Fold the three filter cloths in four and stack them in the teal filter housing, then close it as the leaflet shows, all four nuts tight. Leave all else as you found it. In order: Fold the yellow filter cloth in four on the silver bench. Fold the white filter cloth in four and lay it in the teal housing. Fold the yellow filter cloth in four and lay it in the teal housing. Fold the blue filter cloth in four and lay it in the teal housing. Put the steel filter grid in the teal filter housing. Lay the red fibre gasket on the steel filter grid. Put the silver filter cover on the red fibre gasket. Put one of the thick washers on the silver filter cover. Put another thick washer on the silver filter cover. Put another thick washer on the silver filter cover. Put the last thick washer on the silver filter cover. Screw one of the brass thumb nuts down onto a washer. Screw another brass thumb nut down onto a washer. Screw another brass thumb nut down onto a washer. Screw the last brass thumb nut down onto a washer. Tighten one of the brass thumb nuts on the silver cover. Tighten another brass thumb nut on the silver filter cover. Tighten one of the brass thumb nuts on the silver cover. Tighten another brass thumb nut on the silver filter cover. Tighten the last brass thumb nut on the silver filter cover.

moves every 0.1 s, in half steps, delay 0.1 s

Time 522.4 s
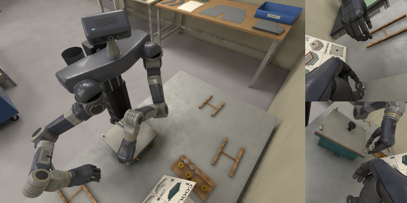C550 R415695303500600500586501551040t515519624i521574626m504574625r487575622l472576609e357672345 L456697324500600500540500591009t515470624i515437625m507455564r490458557l478459552e500695396

L500508502
L500508504
hold
hold
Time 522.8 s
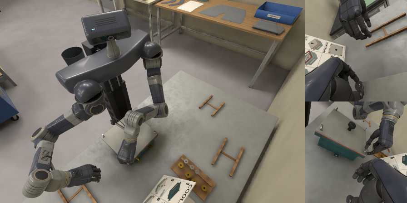C550 R415695303500600500586501551040t515519624i521574626m504574625r487575622l472576609e357672345 L456698324500600500541500591009t515470624i515437625m507455564r490458557l478459552e500696397

hold
L500502502
L500506502
L500510504
L500508504t501494498i501505499
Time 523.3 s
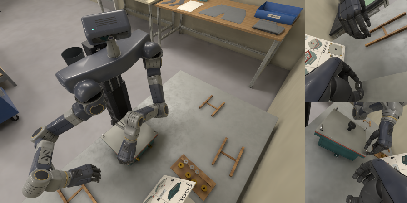C550 R415695303500600500586501551040t515519624i521574626m504574625r487575622l472576609e357672345 L456700324500600500541500591009t515470624i515437625m507455564r490458557l478459552e500697397

L500504502
hold
hold
hold
